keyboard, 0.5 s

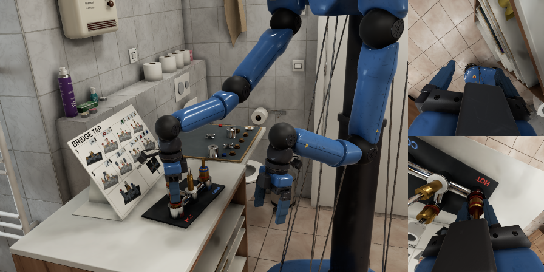R -130 580 1025, 0 100 0, 16 0 -99, 33. L 147 591 923, -18 98 -9, -44 0 90, 94. Base. Camera 1564, -2 36 93, 100 7 0

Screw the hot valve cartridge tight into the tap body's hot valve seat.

R> d1 e29 x12
